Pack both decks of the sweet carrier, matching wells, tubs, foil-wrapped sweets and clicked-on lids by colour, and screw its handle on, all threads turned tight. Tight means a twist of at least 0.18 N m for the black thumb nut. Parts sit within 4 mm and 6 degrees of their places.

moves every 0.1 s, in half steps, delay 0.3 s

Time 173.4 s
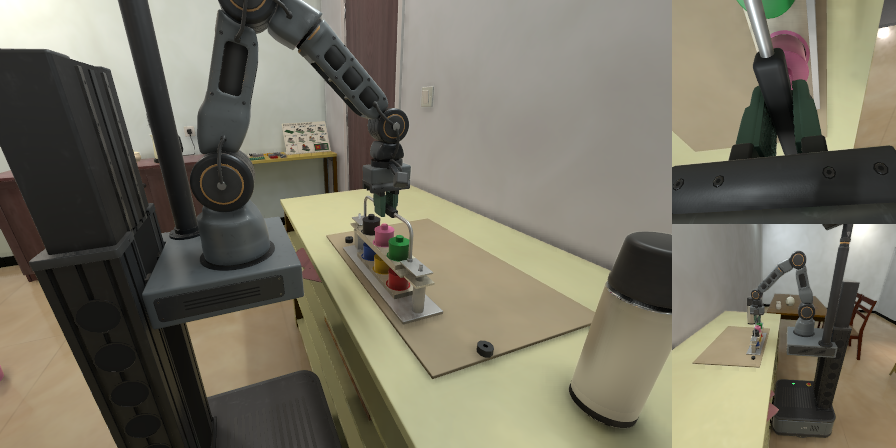C523 R526564423500600500405500469017e464459408

hold
hold
hold
hold
hold
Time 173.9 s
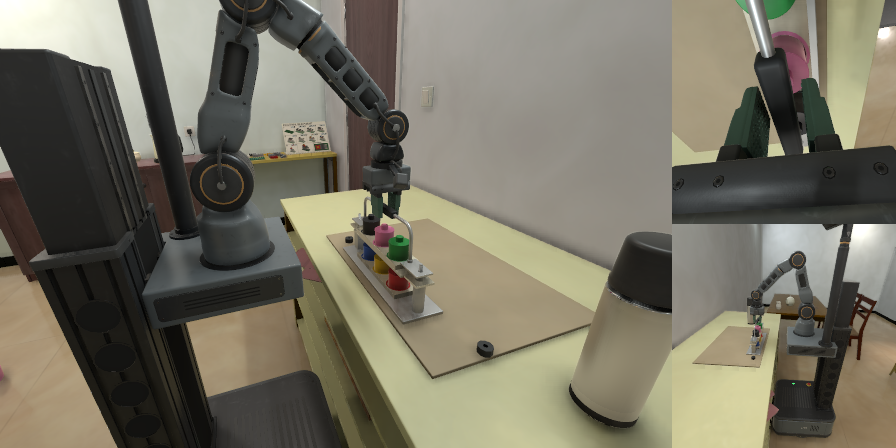C523 R526564423500600500405500469030e464459408

hold
hold
hold
R500482500
R501464499500500500509
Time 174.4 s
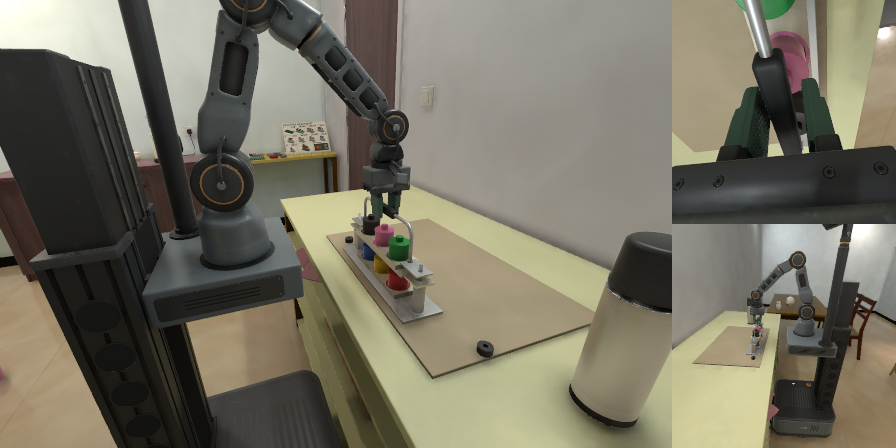C523 R526564423500600500405500469030e464459408

R504456493500498500500
R509460484500496500500
R523468461500490500500
R535476434500484500500
R548486411501476501500
